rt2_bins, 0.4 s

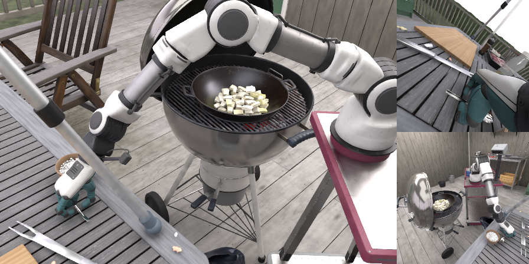R 1011 78 742, 4 4 -100, 69 72 5, 10, tips 18 29 106, 17 65 108, 6 43 74, -10 40 66. Camera 738 741 1508, -2 -80 -60, -100 -1 5

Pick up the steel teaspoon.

0 128 129 121 128 128 128 227 128 128 128 128 128 128 128 128 128 128 128 128
